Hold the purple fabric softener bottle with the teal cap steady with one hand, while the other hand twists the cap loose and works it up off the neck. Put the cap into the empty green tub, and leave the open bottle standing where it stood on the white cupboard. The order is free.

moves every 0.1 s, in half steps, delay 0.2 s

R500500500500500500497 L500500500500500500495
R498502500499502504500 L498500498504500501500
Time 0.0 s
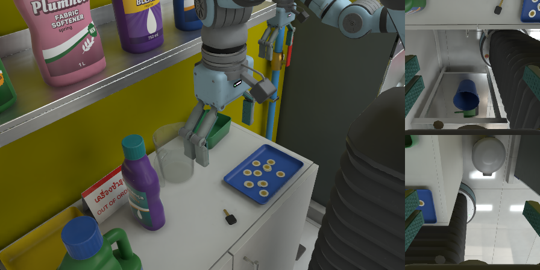C538 R557615499500600500569500573120e599577460 L508591360500600500569500573120e533502314

R494508501498504512495 L492504499510500503489
R490514501495506521500 L484506500519500505500
R488520500492508529494 L478510501525500508500
R489520496491508534500 L472516504528502512500
R495516491491510536494 L465522507529504516500
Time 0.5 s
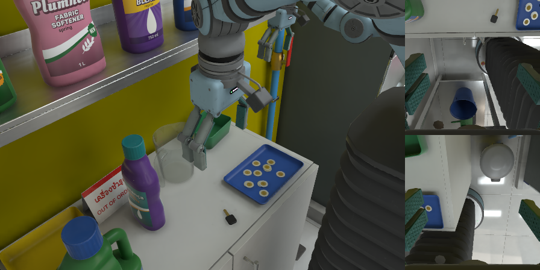C538 R555618500486599497571513569107e603583462 L505592360497599513569493572108e530512301

R504510483491510536500 L460528514527502520500
R511506476491510536491 L455534521524502525500
R523496462489510534500 L452540529518500528500e481642481
R538484444485510533490 L449546536517496530500e488572500
R550474430484508527500e554536498 L451552536517494532500e496560503
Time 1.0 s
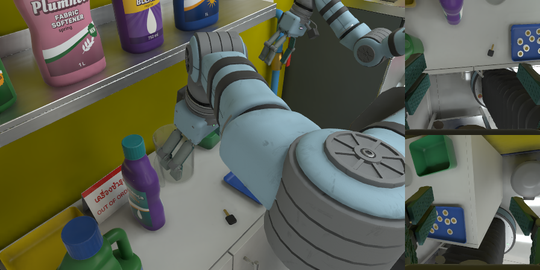C538 R557620494454588493568541560092e619601461 L493601364480591537573488567108e523552286

R553470423483506519495 L459556534519492532500
R548470430486504512500 L461560534520490529500
R535476446488502504500 L466564531520490527500
R518486469479514497500 L469568525522490527500
R506496489465536493500 L472566516522490527500
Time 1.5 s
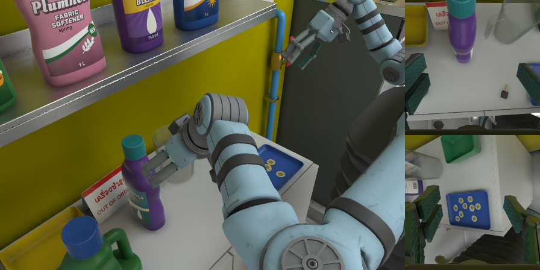C538 R570612475439579488565558548079e637611460 L481619374454572551570495571108e526581288

R502500500452558489500 L479560507522492527500
R500500500441572486500 L484554498522496527500
R500500500435582485500 L486550490522498529500
R502498500437582485500 L490546485520500529500
R502498498437582485500 L491546483520504527500
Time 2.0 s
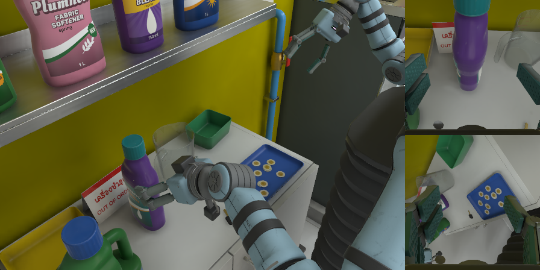C538 R570612475440579486578555471079e638611460 L475634375436547562568497573108e541601288

R500500500437584485500 L491544481520508529500
R498500500441576486500 L494548487518512526500
R500500500450566489500 L497560494513520518500
R500500500467544493500 L498558500509520509500
R500500500485520496500 L498550502504518501500
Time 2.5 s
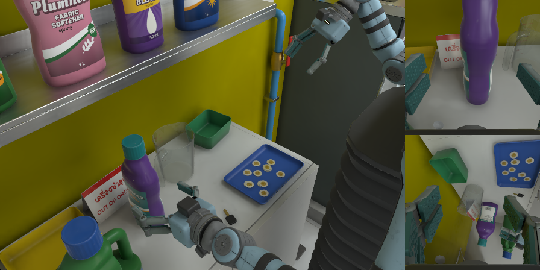C538 R570611474440579486542516411079e638611460 L473646372436523574576501565108e552612292

R500500500 L500534502500512498500
hold
hold
hold
L502500500
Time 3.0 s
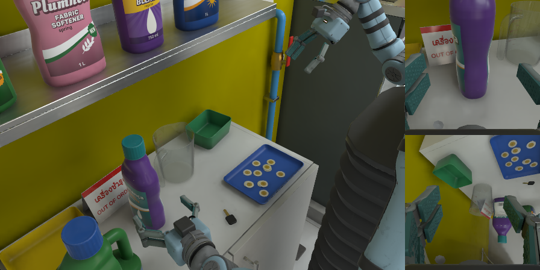C538 R570611475440579486534509406079e638611460 L473653372443520580582500558108e551615298

L499502504
L487504520
L475508538
L465512552
L460512558
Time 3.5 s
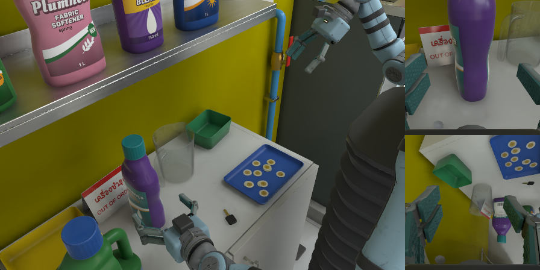C538 R570611474440579486534510406079e638611460 L469655378443520580582500558108e550618303

L458514559
L461514554
R500500500 L470512543498498498500
L476510532
L486506516
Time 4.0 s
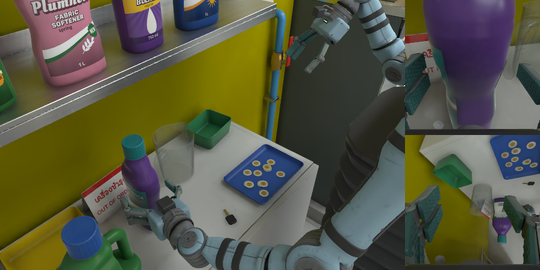C538 R570612475440579486534510406079e638611460 L459658393443520580581500558108e542621323

hold
hold
L502500498500500500460
L500500500500500500460
L500500500500500500460
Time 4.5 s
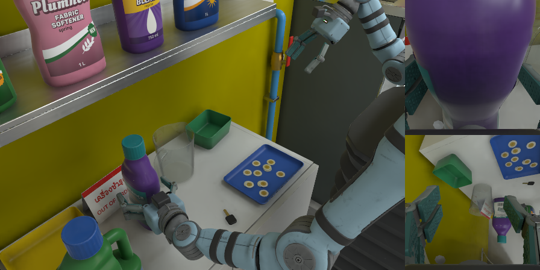C538 R570611475440579486534510407079e638611460 L458658394443521580581500558104e540620326

L500500500500500500460
L500500500500500500460
L502500502500500500460
L502500500500500500490
L502500500500500500490
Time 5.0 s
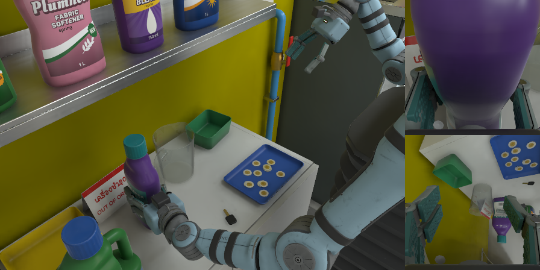C538 R570611475440579486534510407079e638611460 L458658394443521580581500558058e540620326

L500500500500500500490
hold
hold
hold
hold
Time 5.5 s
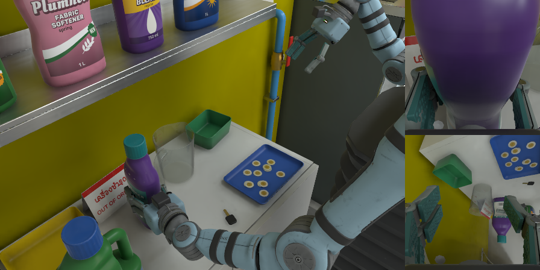C538 R570611475440579486534510407079e638611460 L458658394443520580581500558058e540620326

R500500500490514497500 L505478493
R500500500477528495500 L514458486498504498500
R502498500473534494500 L534452481496516501500
R506498497477532495500 L555460478494528503500
R508498497486520498500 L566468484492536501500
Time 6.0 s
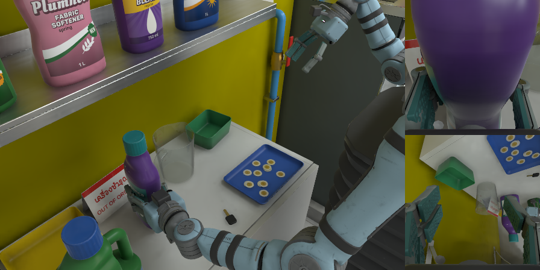C538 R569612475440579485515493401079e638611460 L463653390449524583585501552058e542620317

R506498499 L566476496492538501500
L566480509492538501500
L565480519492540501500
L565480527494540501500
L563480533494538503500
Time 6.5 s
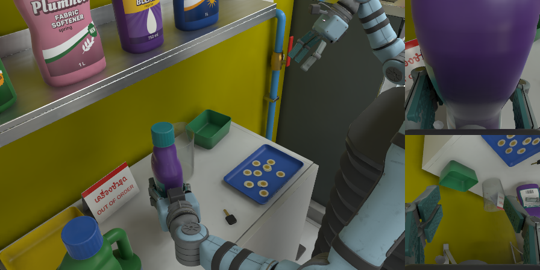C538 R570612475440578486509489401079e638611460 L480649391480532593598505519058e542615307

L563480541495538505500
L564480547497540507500
L562482553497538508500
L562482562497538510500
L559484568497536510500
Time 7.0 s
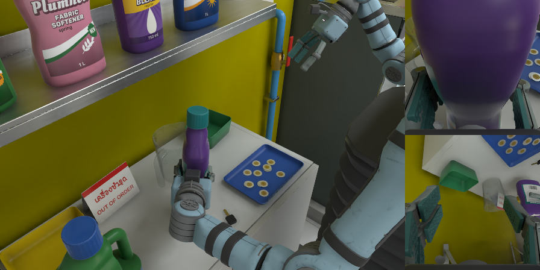C538 R570611475440578486509489401079e638611460 L495646402508537593599510487058e540617315

L559486572498536512500
L560488576498536514500
R504498499500500500500 L561490582496536515500
L559490588494532515500
L558492595492530517500
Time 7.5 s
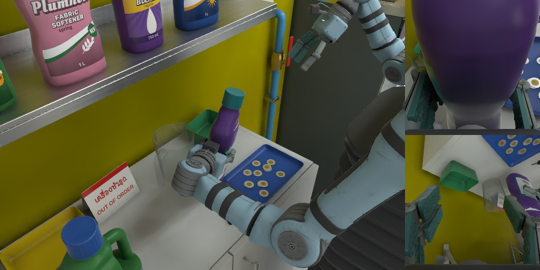C538 R570612475440579486509489401079e638611460 L511646422534543583587519455058e540620338

L556494595492526515500
L558496595492524515500
L556500593492520515500
L554502591490518516500
L556504589488516518500
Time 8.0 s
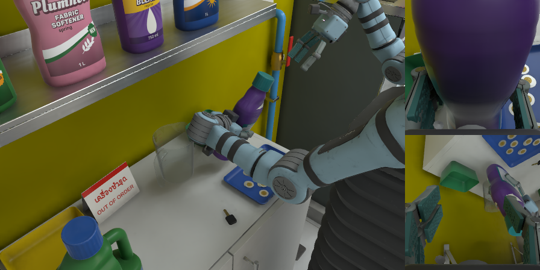C538 R570612475440579486509489401079e638611460 L528649451546558567568525431058e544614367

L552506579491514520500
L546504564494512517500
L531500544496508515500
R501498496 L515494520
L505490505
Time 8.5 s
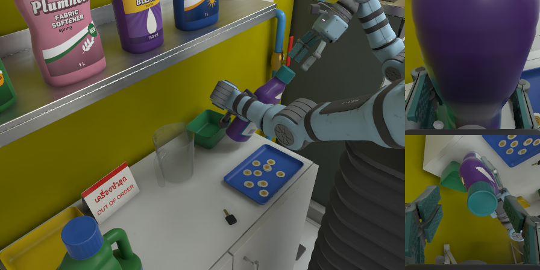C538 R570612475440579486509489401079e638611460 L539653468544570557556528422058e548600386

hold
L500492498500500500500
hold
hold
hold
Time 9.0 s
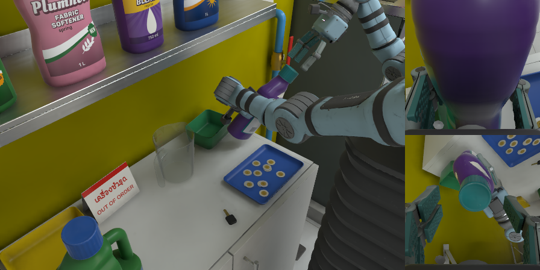C538 R570611475440579486509489401079e638611460 L540652468544570557556528422058e548600387

R503498495 L502492500
L502490498
R503498495
hold
hold
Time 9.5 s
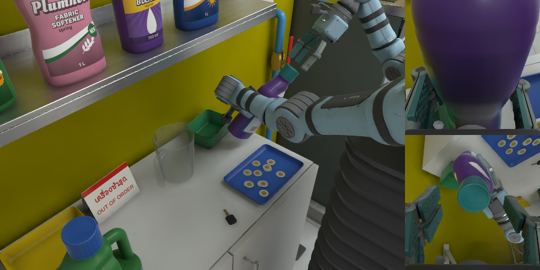C538 R570611475440579486509489401079e638611460 L540652469544570556556528422058e548600387

hold
R487514492
R474528488 L500494498
R470534486
R474530490
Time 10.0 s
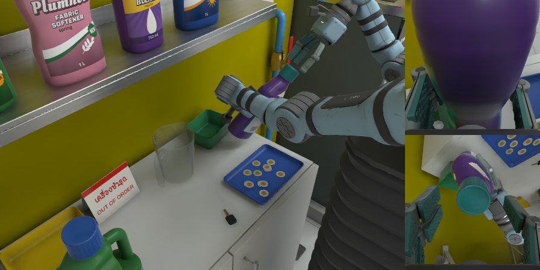C538 R566616474440578485509489401079e635613457 L540652469543570556556528422058e548600387

R487518492
hold
hold
R502498500500500500460
R502500498500500500460
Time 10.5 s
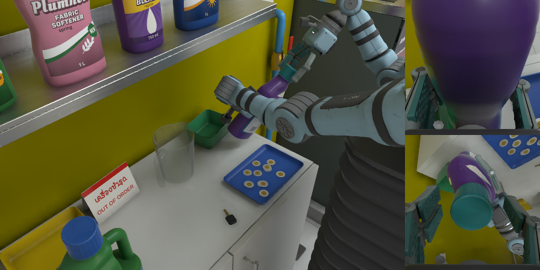C538 R564619473440579486509489401079e632615453 L540652469544570557556528422058e548600387

R501498496500500500460
R501498496500500500460
R502498498500500500460
R502498498500500500490
R502498498504496501490
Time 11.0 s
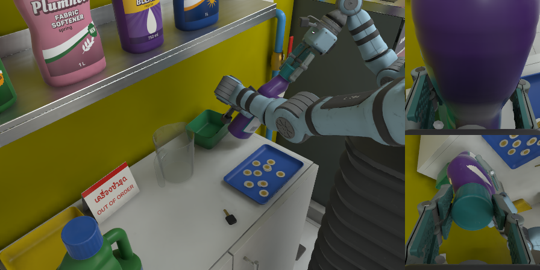C538 R563619473440579485509489401048e632615453 L540652469544570556556528422058e548600387

R502498498519476505490
R502498498538450509500
R503498495554428512500
R503496495563416515500
R504496497565414515500
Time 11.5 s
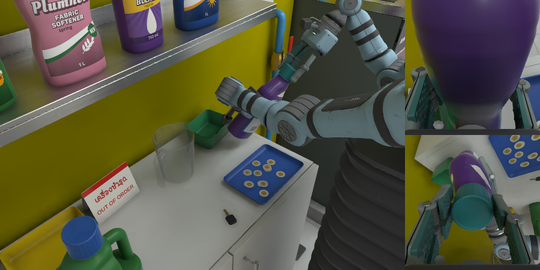C538 R563619473440579486539514409048e632615453 L540652469543569558556530423058e549601386

R502498498565412515500
R504498497563412515500
R503498495563414515500
R503498495565414515500
R503498495565414513500
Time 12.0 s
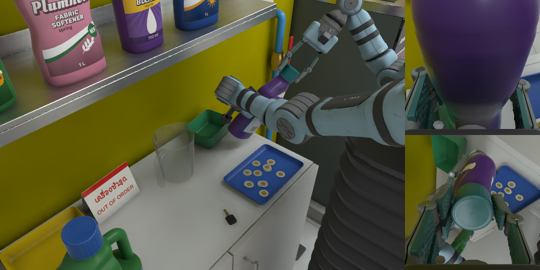C538 R563619473439578487579559486048e633615453 L540652469544570557555529422058e549600387

R505500495563414513500
R505500495563414513500
R506500497565414513500
R506498497564414511500
R506500497562416511500
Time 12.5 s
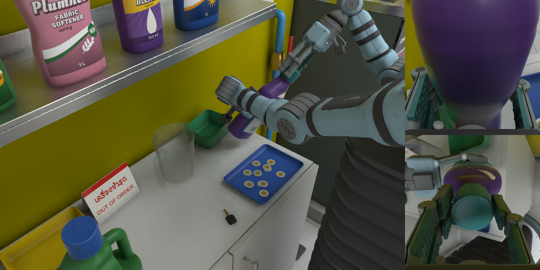C538 R563619473439578486543548577048e633615454 L540652469543570557555530422058e549600387

R506500497565416513500
R506500497565418513500
R506500497564418511500
R506500497564416511500
R506500499565416513500
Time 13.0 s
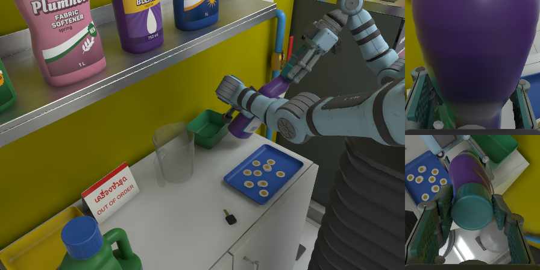C538 R563618473439578485466491594048e633615454 L540652469543571556555529422058e549600387

R506500499565416513500
R506498499565418513500
R506498499567416514500
R504498499565418513500
R504498499567416514500
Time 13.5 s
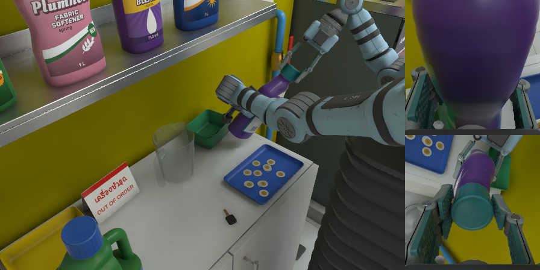C538 R564618473439578485421443523048e633615454 L540652469543571556556528422058e549600387

R504498499565420515500
R504498497557428514500
R504498497546442509500
R506492499527464506500
R510486501
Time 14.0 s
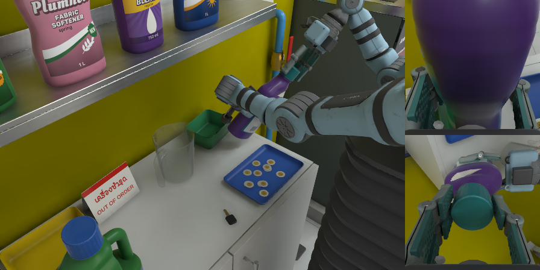C538 R564618473440579486443445438048e633615454 L540652469543570556556528422058e548600387

hold
R506496499500500500500
hold
hold
hold
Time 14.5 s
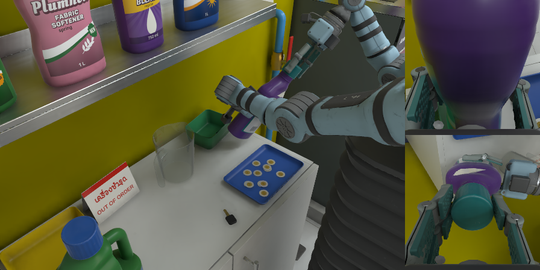C538 R566617473440579485447447433048e634614456 L540652469543570556556528422058e548600387

hold
R499498496
hold
hold
hold
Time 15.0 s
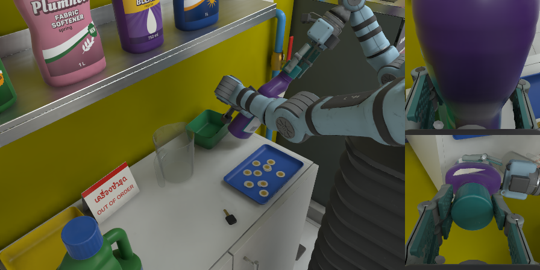C538 R565617473440579485447447434048e633614455 L540652469544570556556528422058e548600387

R512486500
R521472503 L499494496
R525468502 L489488483505496495500
R520474501498504500500 L479484467510492486500
R514484498483522496500 L468480446515490480500
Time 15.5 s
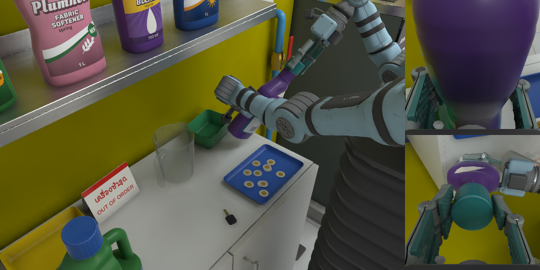C538 R568612474440579485447447434048e636612459 L539651468543569558557528423058e549602386

R503494495469542492500 L457478429517486475500
R499498496456558488500 L449480415519482475500
R499498496450566487500 L448484407519480479500
R502498498448570487500 L450486404519478481500
R504498499445572486500 L452488404518476483500
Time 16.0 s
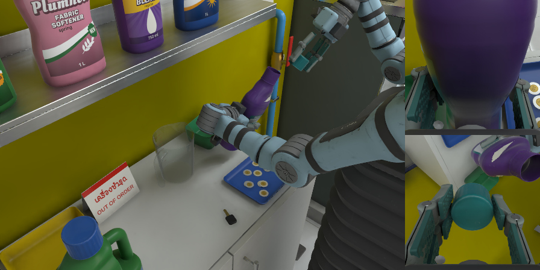C538 R569610474440579485422438488048e637611461 L525647446544546577576526440058e545616364

R504498499445574486500 L451488402516474484500
R504498497448572487500 L452488404514472484500
R504498497446574488500 L448488405512470484500
R502498498445572486500 L444490409512468486500
R502500498452562487500 L443494415508466487500
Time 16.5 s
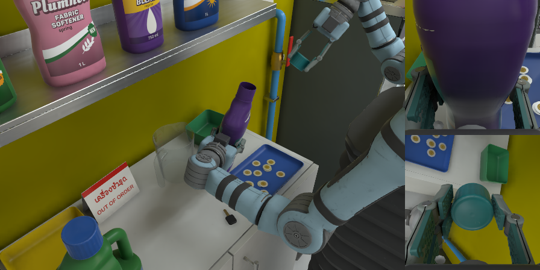C538 R570610474440579486433460562048e637611461 L513644422529530591591521464058e544623334

R500500500460552492500 L442496422504466487500
R493500505473538496500 L441498426502464488500
R481502511486524498500 L439502432503464490500
R466504517486524500500 L434506437501462492500
R457506523484528502500 L431510443499462492500
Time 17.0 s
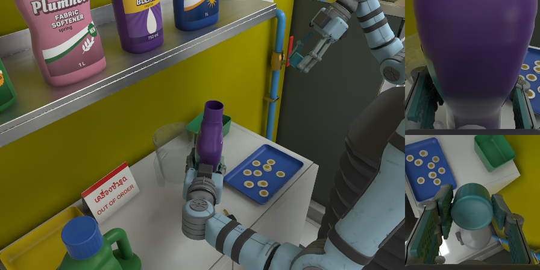C538 R566611476439578486467491594048e635610460 L494645399498522597600510500058e544619312

R451506525484530502500 L430512452499462494500
R451506525484532502500 L427514458499462496500
R451504525486534502500 L427514472499462496500
R451504525486534502500 L427512486502460498500
R451506523484534502500 L427512501504460497500
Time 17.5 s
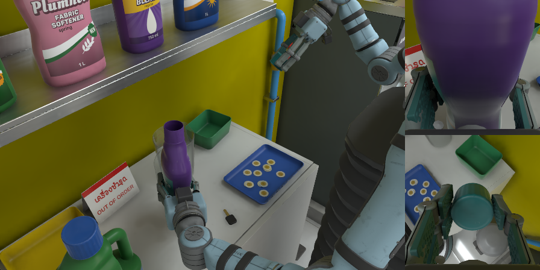C538 R552613482436576491496508600048e624609457 L474649389466523591594504534058e544617307

R451506523484534502500 L431510510504464497500
R451504525484534500500 L444514516504470497500
R451504523484534500500 L462522516504480497500
R451506523486534502500 L479528511502488498500
R455504521486532502500 L491528505
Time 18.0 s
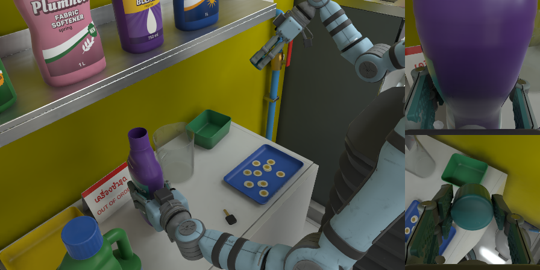C538 R539615488435576498524523594048e613604454 L460654393445520581582500557058e542620321

R456502519486532502500 L498518502
R458502518488532502500
R468502515492526501500
R477500509494518501500
R489500506
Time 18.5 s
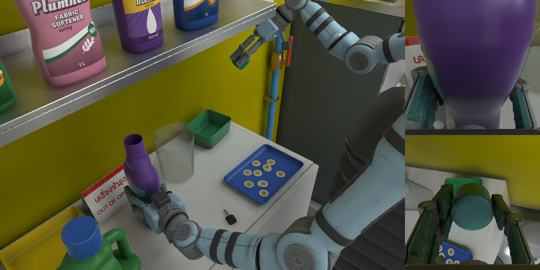C538 R526617494435576507550535580048e605597453 L458658394443520579581500558058e541620326

hold
hold
R504498499500502500500
hold
hold
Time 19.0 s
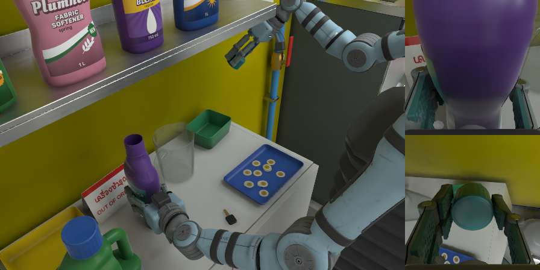C538 R525617494435576508552536578048e604597452 L458658394443520580581500558058e541620326

hold
hold
R502498502
R503498504
hold
